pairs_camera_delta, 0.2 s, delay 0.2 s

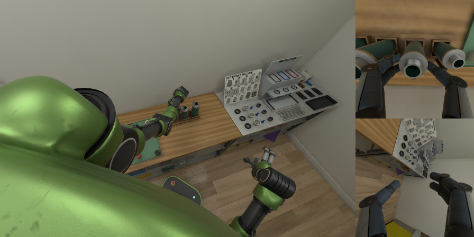R 436 192 618, 53 -37 77, 26 -79 -56, 62, tips 0 -40 146, 12 39 147, -12 39 147. L -33 -58 1044, 1 52 85, -98 19 -10, 46, tips 0 31 145, 12 -33 147, -12 -32 147. Base. Head 31 58. Camera 1008, 0 -53 -85

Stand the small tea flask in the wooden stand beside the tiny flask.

R: position x=+0 y=+0 z=+0 rotation rx=+0.1 ry=+0.0 rz=+0.0 grip=+1 thumb thumb_x=+0 thumb_y=+0 thumb_z=+0 index index_x=+0 index_y=+0 index_z=+0 middle middle_x=+0 middle_y=+0 middle_z=+0 | L: position x=+0 y=+2 z=+4 grip=-15 thumb thumb_x=+0 thumb_y=-17 thumb_z=-4 index index_x=+0 index_y=+16 index_z=-4 middle middle_x=+0 middle_y=+15 middle_z=-3 | head pan=-0.1 tilt=+0.0
